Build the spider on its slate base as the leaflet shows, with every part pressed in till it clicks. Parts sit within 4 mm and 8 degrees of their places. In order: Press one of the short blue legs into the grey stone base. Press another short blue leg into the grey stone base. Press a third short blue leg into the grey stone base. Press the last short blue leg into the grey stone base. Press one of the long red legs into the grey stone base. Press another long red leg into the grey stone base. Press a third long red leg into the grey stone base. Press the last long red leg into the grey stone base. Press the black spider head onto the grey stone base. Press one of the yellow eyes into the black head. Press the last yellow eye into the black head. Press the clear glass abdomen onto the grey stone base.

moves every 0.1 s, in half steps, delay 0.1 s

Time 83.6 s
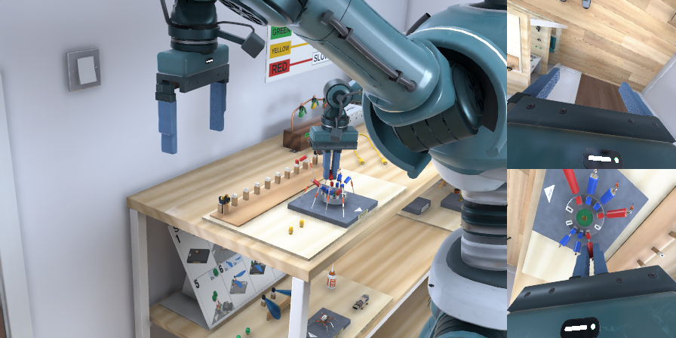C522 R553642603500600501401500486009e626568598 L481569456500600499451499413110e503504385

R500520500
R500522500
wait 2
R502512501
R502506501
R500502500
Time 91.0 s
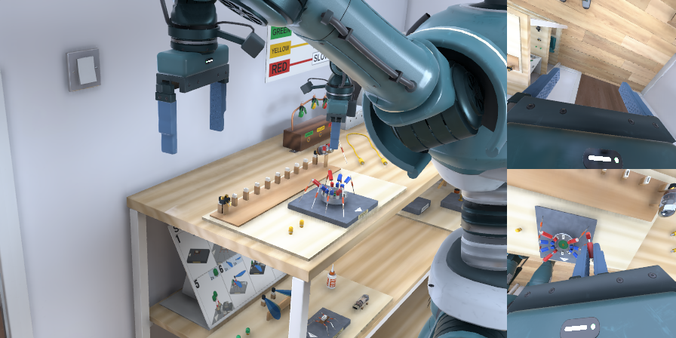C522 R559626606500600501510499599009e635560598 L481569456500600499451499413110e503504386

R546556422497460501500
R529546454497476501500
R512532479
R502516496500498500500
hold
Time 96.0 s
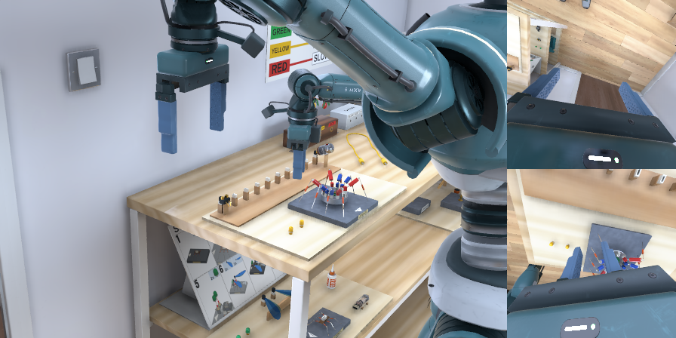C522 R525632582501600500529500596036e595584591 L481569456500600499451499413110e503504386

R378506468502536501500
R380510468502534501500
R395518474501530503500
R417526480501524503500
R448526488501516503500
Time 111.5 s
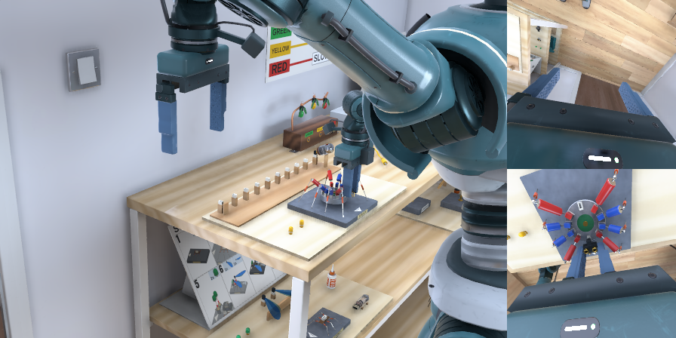C522 R563644584500600499560500580023e635571595 L481569456500600499451499413110e503504385

R503514499497500496500
R503510499
hold
R503504499
R503504499
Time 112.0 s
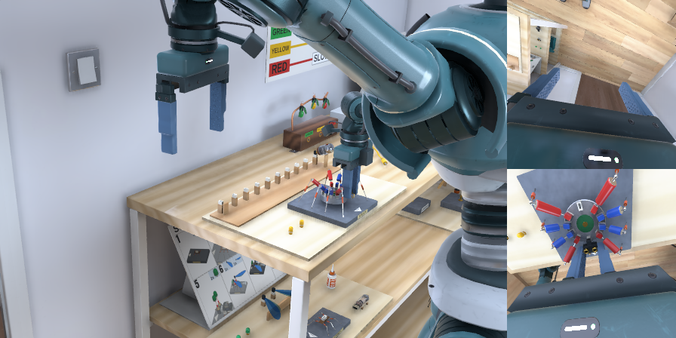C522 R563645584502600498561500580023e635572594 L481569456500600499451499413110e503504385

R503506499
R504506500
R503508499
hold
R501508498
R503510499
R504510497498500499500
R500500500500500500500
hold
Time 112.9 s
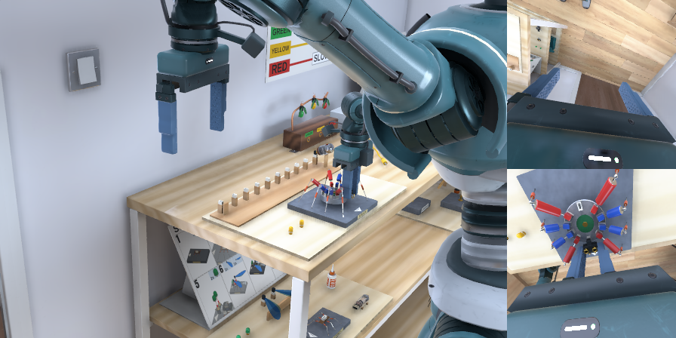C522 R563645584501600499561500580023e635572594 L481569456500600499451499413110e503504385

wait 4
R500498500
hold
hold
hold
R500498500500500500510
R500498500500500500504
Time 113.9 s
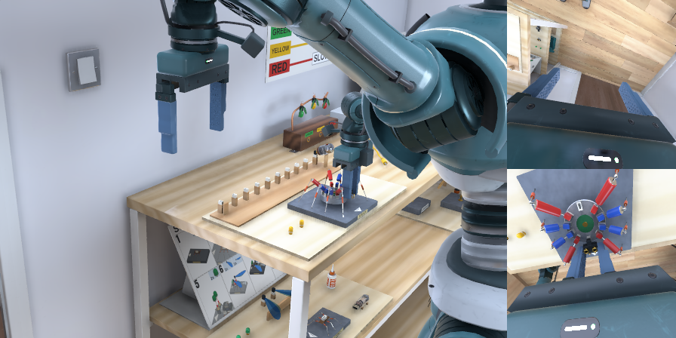C522 R563645584502600499561500580025e635572594 L481569457500600499451499413110e503504385

hold
hold
R500494500
R500484500
R500468500
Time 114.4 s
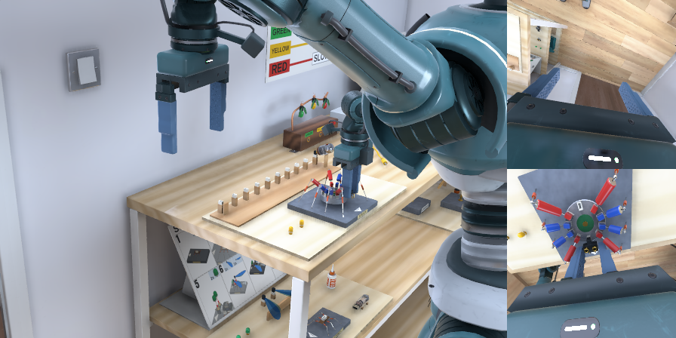C522 R563643584502600499561500580027e635571595 L481569456500600499451499413110e503504385

R498454499
R485448490
R465448472
R443464452500500500495
R429492439
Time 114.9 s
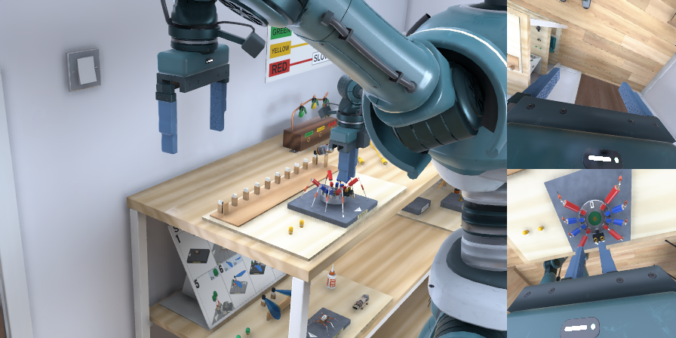C522 R557631579501600499561500580023e629574595 L481569456500600499451499413110e503504385

R423522434502500501500
R420546435
R428558438
R436560444501500503500
R453552459
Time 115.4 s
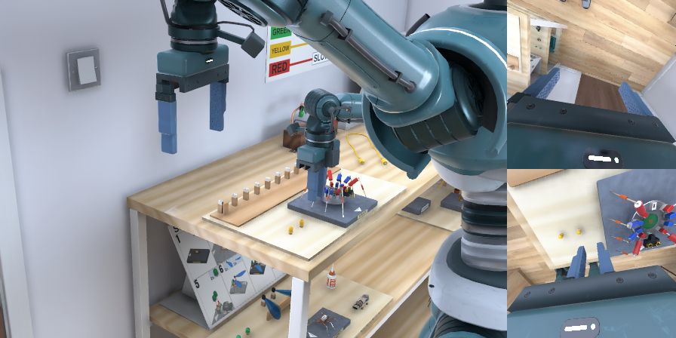C522 R537642563501600500561500579022e608592588 L480569456500600499451499413110e503504386

R476540480
R494524495
R500512500
hold
hold
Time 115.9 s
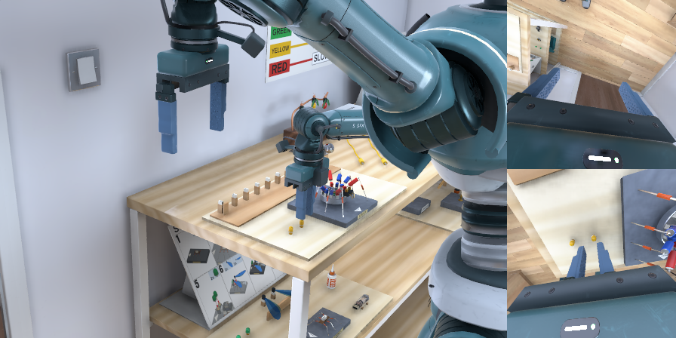C522 R534648560500600500561500580022e605595585 L481569456500600499451499413110e503504386

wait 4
R500502504
R498508508
R499516511
R500520509
R499522506
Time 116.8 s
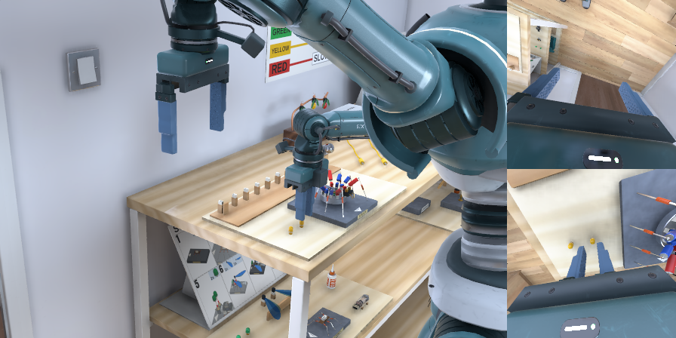C522 R534650562500600500561500580022e606595585 L481569456500600499451499413110e503504385

R500520504
R500518500
R500512500
hold
hold
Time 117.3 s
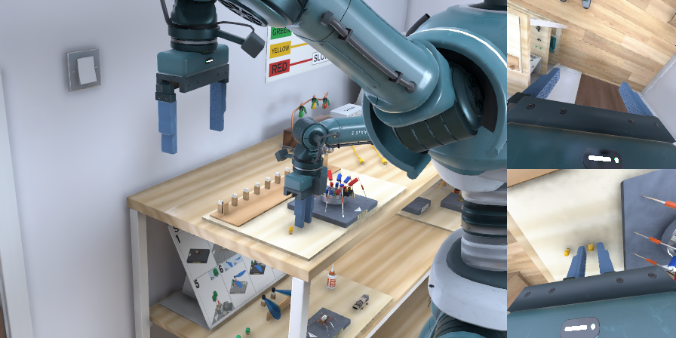C522 R534655563500600500561500580022e606596584 L481569456500600499451499413110e503504385

R500500500500500500478
hold
hold
hold
hold
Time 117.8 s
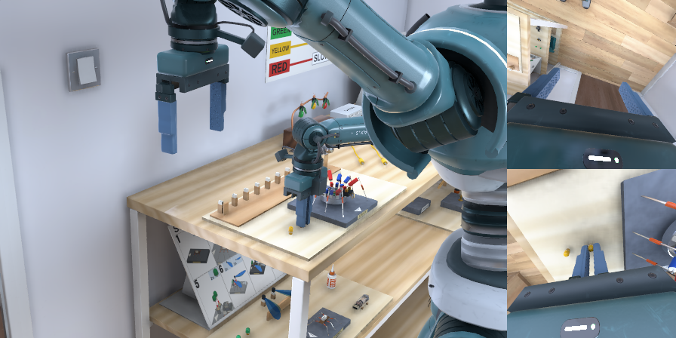C522 R534655563500600500561500580009e606596584 L481569456500600499451499413110e503504385

hold
R502488501500496500500
R506474505500488500500
R518454513500472500500
R527440522500456500500
R536430531500440500500
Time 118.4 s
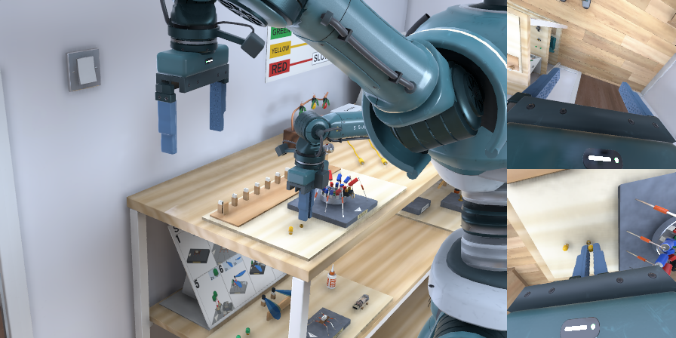C522 R536648564500600500549500587009e609590588 L480569456500600499451499413110e503504385

R543430534500430500500
R546436538498424499500
R549448537498422499500
R546468538500422500500
R547488536500422500500
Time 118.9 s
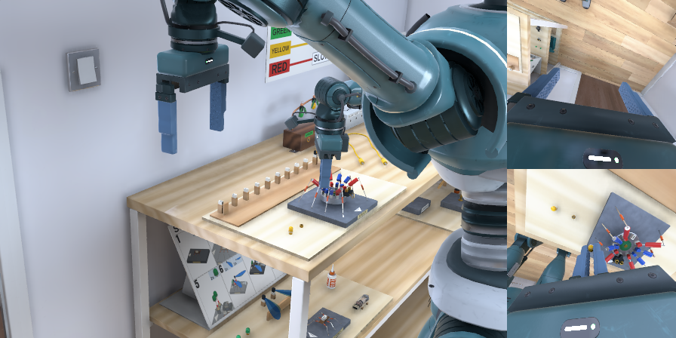C522 R548632573500600500486500599009e621575597 L481569456500600499451499413110e503504385

R547502536500424500500
R547510536500426500500
R540518533500434500500
R533524527500444500500
R523524518500462500500
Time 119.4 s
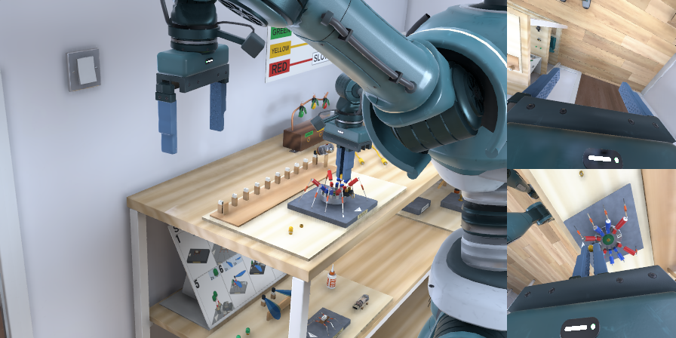C522 R560633582500600500429500571009e633565598 L481569456500600499451499413110e503504385

R512518508500480500500
R504510502
R501504503
hold
R500500500
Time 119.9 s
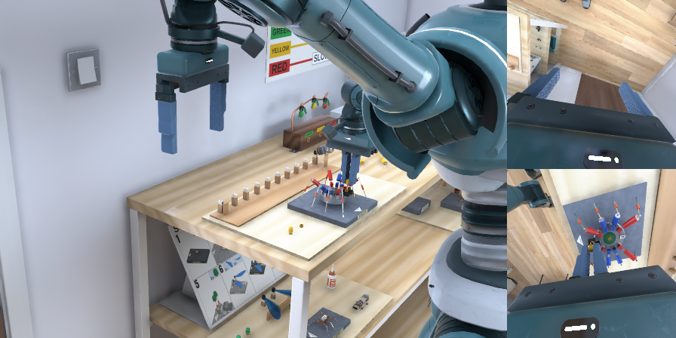C522 R562637584500600500420500561009e634564597 L481569456500600499451499413110e503504385

hold
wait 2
R499504502
R497506501
R497508501501500498500
R499510502
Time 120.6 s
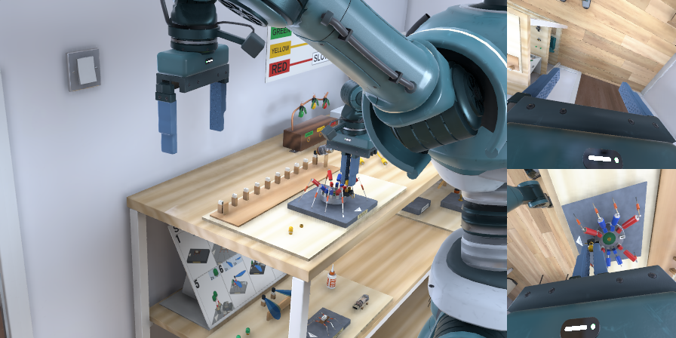C522 R562638584500600500421500561009e633565597 L481569456500600499451499413110e503504385

R500512500
R501512498
hold
hold
hold
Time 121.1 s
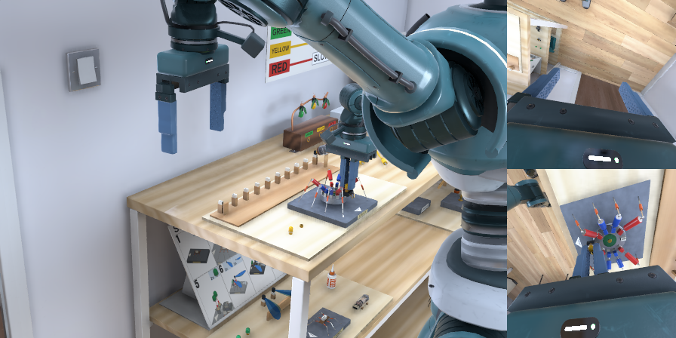C522 R562640584501600500421501561009e633566597 L481569456500600499451499413110e503504385

R500504500
R500506500
R500510500
R502514501
R502516501
R502518501
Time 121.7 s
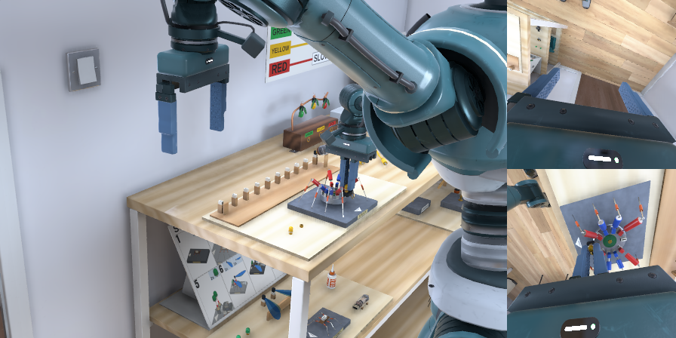C522 R561640584500600500420500561009e633566597 L481569456500600499451499413110e503504385

hold
hold
R503510504
R503506504
R501504503
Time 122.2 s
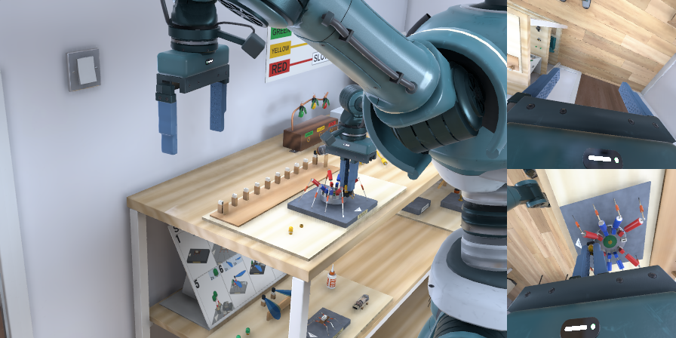C522 R561640584500600500420500561009e633566597 L481569456500600499451499413110e503504385

hold
hold
R501502503
R501498503
hold
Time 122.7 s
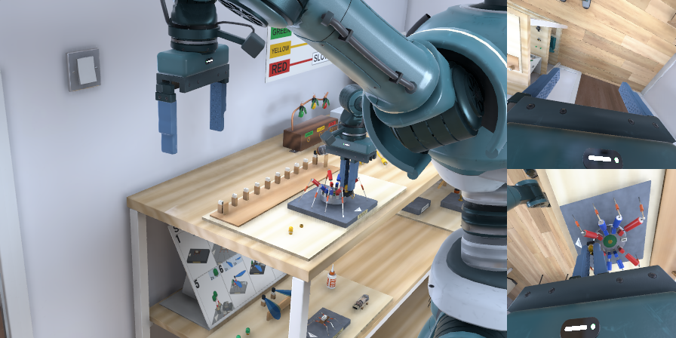C522 R562640584501600500421501561009e633566597 L481569456500600499451499413110e503504385

hold
hold
R500500500500500500510
R500500500500500500505
hold
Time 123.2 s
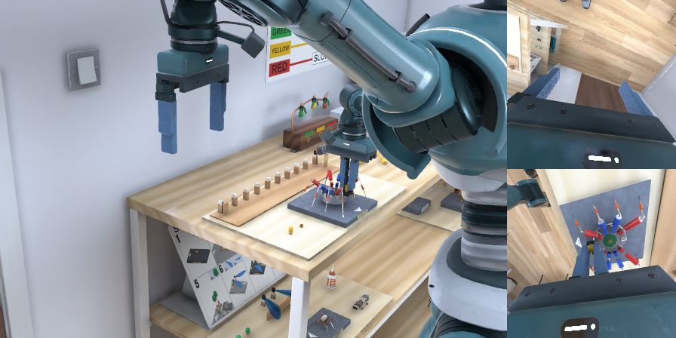C522 R562640584501600500421501561017e633566597 L481569456500600499451499413110e503504385

hold
R500496500
R500488500
R495476496500506500508
R487468489500516500500
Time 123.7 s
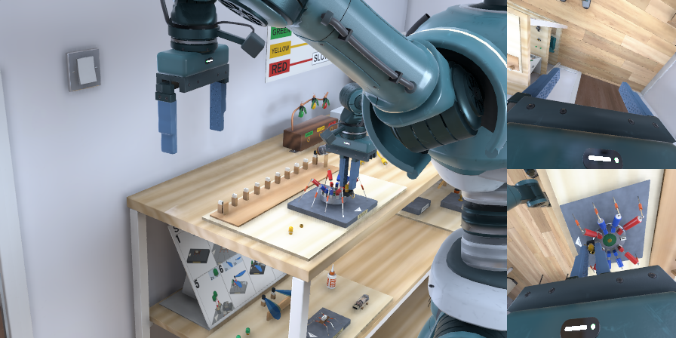C522 R562638584501600500421501561014e633565597 L481569456500600499451499413110e503504385

R475468479500530500500
R463476466500548500500
R454484458500562500500
R448492452500568500500
R446498451500572500500
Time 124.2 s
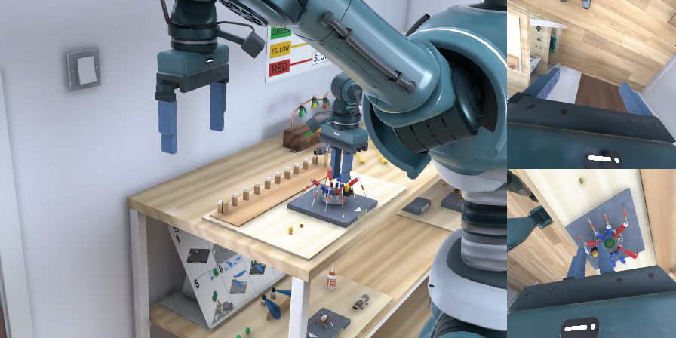C522 R553632577501600500450501587022e623573597 L481569456500600499451499413110e503504385

R446500451500572500500
R446504451500572500500
R444512451500574500500
R444524451500574500500
R446538451500572500500
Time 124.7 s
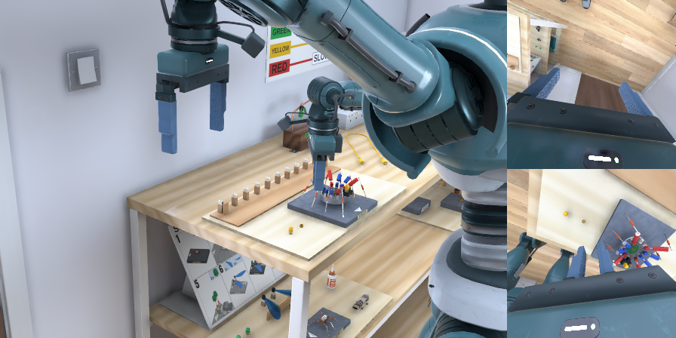C522 R538634564500600499513501599022e606587590 L481569456500600499451499413110e503504386

R453550455500566500500
R458554462502556501500
R471548473502540501500
R484536483500522500500
R492522494500510500500
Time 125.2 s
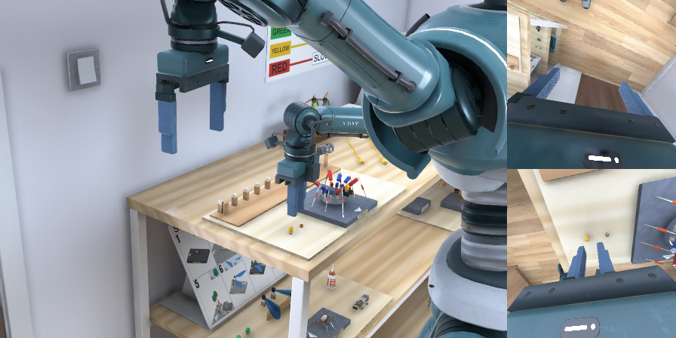C522 R528646554500600500558500581022e597597581 L480569456500600499451499413110e503504386

R496510498
hold
R502500501
hold
R500500500
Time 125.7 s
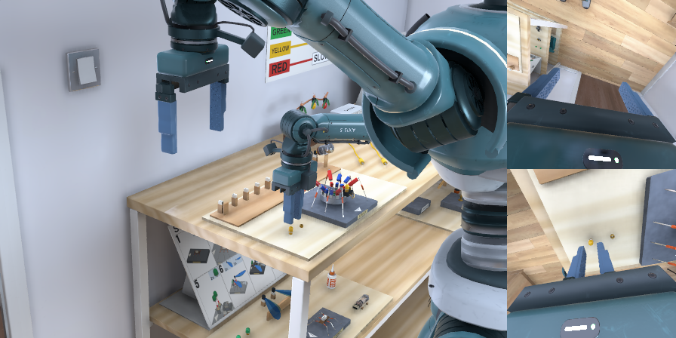C522 R527648554500600500560500580022e597598581 L481569456500600499451499413110e503504385

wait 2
R500508500
R501516498
R501526498
R501528498
R501524498
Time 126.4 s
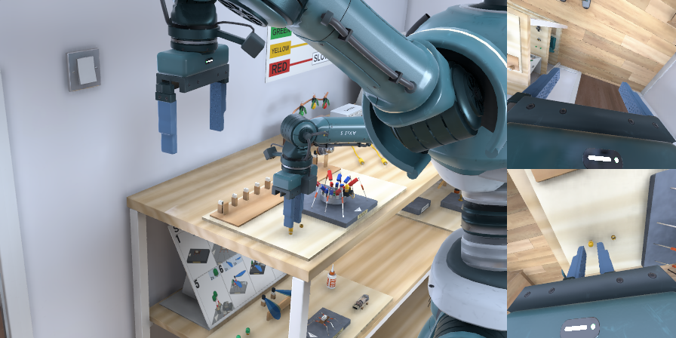C522 R527652554500600500560500580022e597599580 L481569456500600499451499413110e503504385

R501516498
R500508500
hold
hold
R500500500500500500478
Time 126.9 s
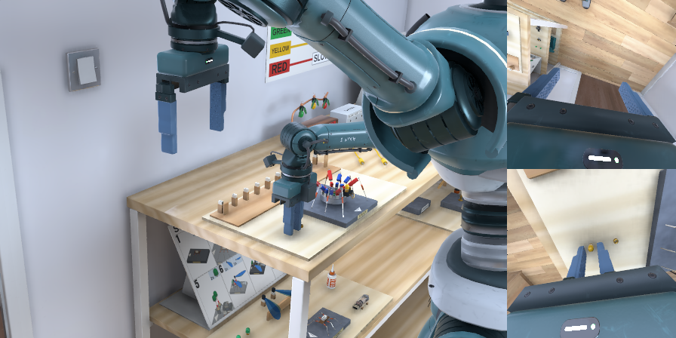C522 R527655554500600500560500580022e598599579 L481569456500600499451499413110e503504385

hold
hold
hold
hold
hold
R503488504500498500500
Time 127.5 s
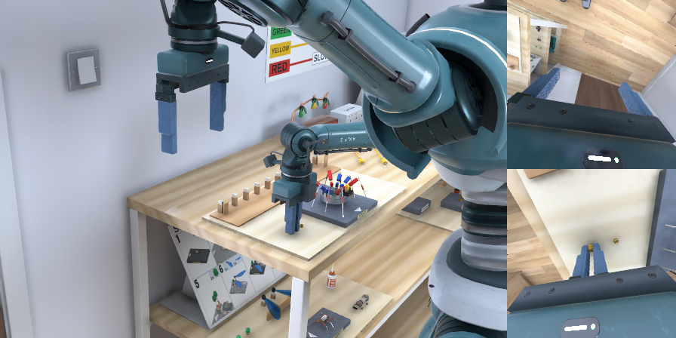C522 R527655554500600500560500580009e598599579 L481569456500600499451499413110e503504385

R507474508500492500500
R520454519500476500500
R533440529500460500500
R543430543500446500500
R552430549500436500500
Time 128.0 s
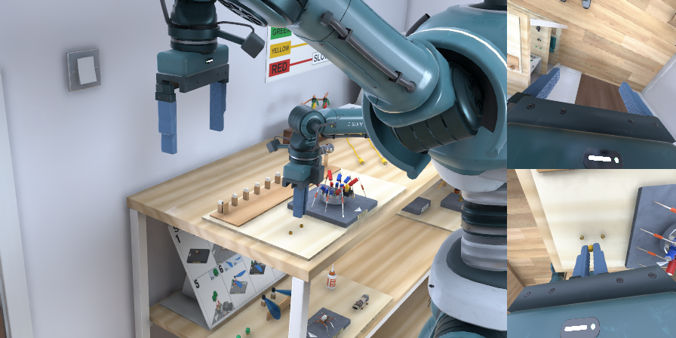C522 R533642559500600500537500593009e603592587 L481569456500600499451499413110e503504385

R556436554500430500500
R558448555498428499500
R558466555499426497500
R558484555500426500500
R558496555500428500500
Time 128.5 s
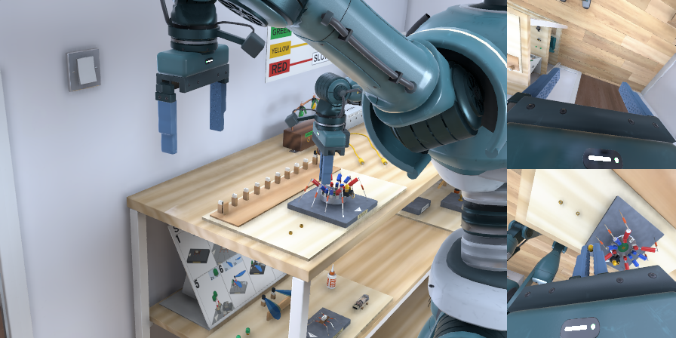C522 R549631573500600500473500596009e620575597 L481569456500600499451499413110e503504385

R556502554500428500500
R553506550500432500500
R551512547500438500500
R538518536500452500500
R526524524500468500500
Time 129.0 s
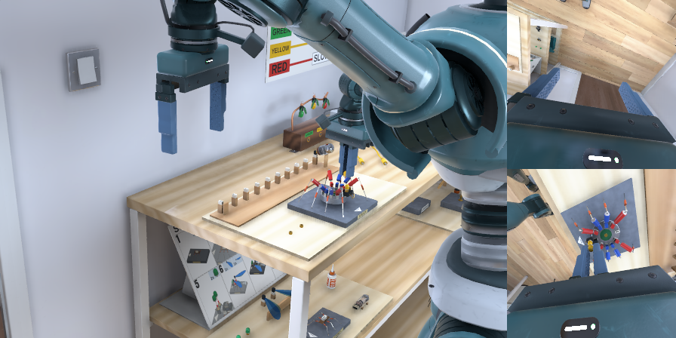C522 R562633586500600500426500567009e634562598 L481569456500600499451499413110e503504385

R513524511500482500500
R505518504
R500510500
hold
hold
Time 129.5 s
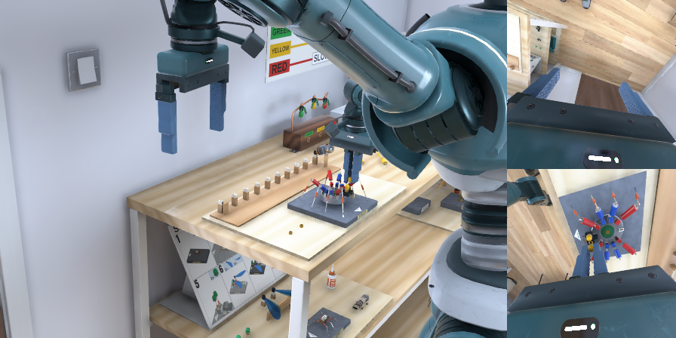C522 R564637587500600500421500561009e635562597 L481569456500600499451499413110e503504385

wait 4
R500504500
R499508502
R500510500
R500508500
R502510501
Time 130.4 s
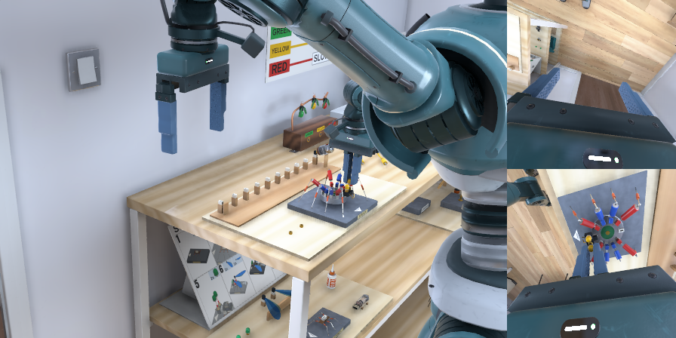C522 R564638587500600500421500561009e635563597 L481569456500600499451499413110e503504385

R502512501
hold
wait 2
R500504500
R500506500
R500510500
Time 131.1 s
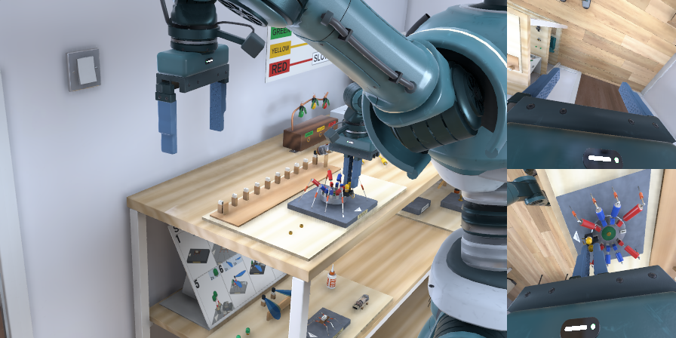C522 R564640587500600500421500561009e635563597 L481569456500600499451499413110e503504385

R500512500
R498516499
R498518499
hold
hold
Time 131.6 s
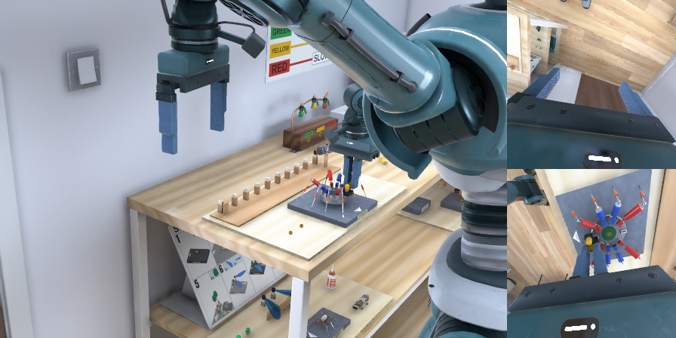C522 R564640587500600500421500561009e635564597 L481569456500600499451499413110e503504386

R498510499
R498506499
R498504499
hold
hold
hold
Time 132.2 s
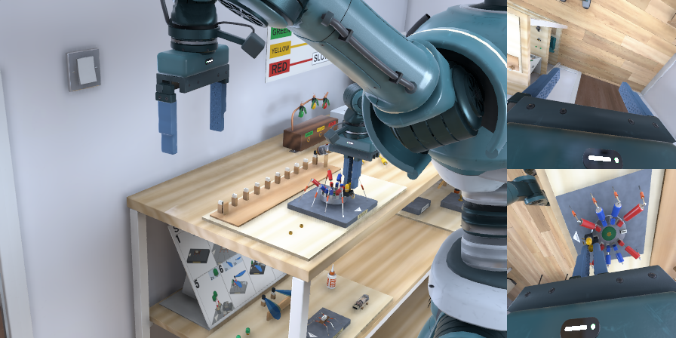C522 R564640587500600500421500561009e635563597 L481569456500600499451499413110e503504385

R498502499
R498498499
hold
hold
hold
R500498500500500500510
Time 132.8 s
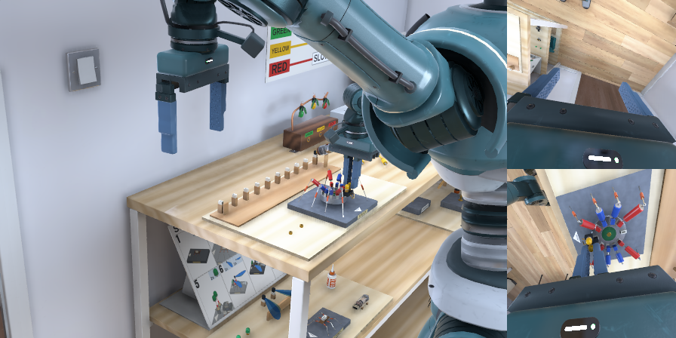C522 R564640587500600500421500561009e635563597 L481569456500600499451499413110e503504385

R500498500500500500505
hold
hold
R500496500
R499486502
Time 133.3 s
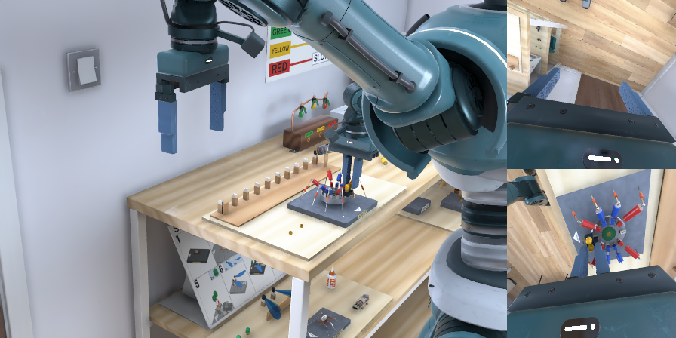C522 R564640587500600500421500561014e635563597 L481569456500600499451499413110e503504385

R499470511500506500528
R497458525500516500500
R494452548500530500500
R491454573501546498500
R488464594501560498500
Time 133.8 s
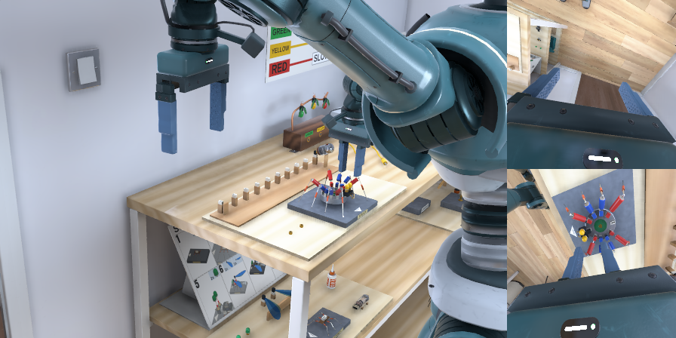C522 R563631594500600500431500572041e636559598 L481569456500600499451499413110e503504385

R487480605500568500500
R487492609500572500500
R486498611500574500500
R484500610500572500500
R484502610503572499500
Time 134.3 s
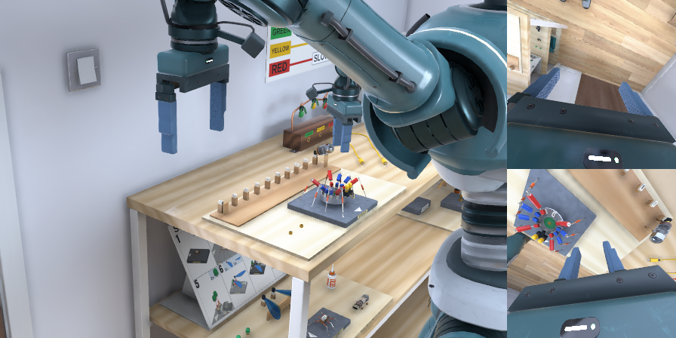C522 R560626622500600499487501599042e629563599 L481569456500600499451499413110e503504385

R485506613503572499500
R485514613503572499500
R486524602503566499500
R488532585503554499500
R493532561503540499500
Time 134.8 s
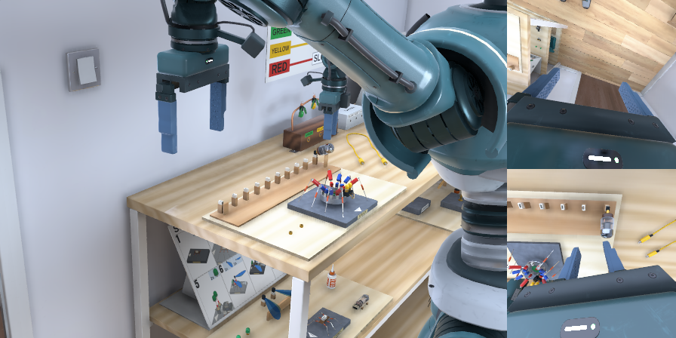C522 R557630650500600498548501588042e610569599 L481569457500600499451499413110e503504385

R496526536504522500500
R498518517504510500500
hold
hold
hold
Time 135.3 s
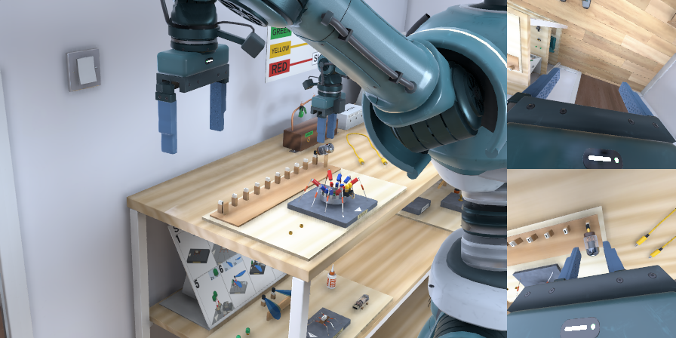C522 R557635656500600500561500579042e604570599 L481569456500600499451499413110e503504385

hold
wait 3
R501512498
R501526498
R501538498
R501542498
